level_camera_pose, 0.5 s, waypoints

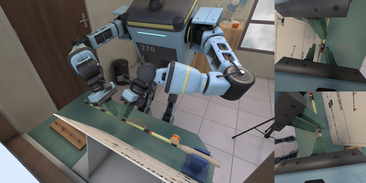R -121 453 444, 38 89 -24, -53 0 -85, 0. L -81 452 421, -50 83 -26, 47 51 72, 31. Base. Camera 562, -3 61 79, 100 5 0
R470613361538589476447500415000 L480613355450583474547551572031 B500500500

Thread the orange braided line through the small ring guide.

R457612369534592479447500415000 L468613362450583473547551572031
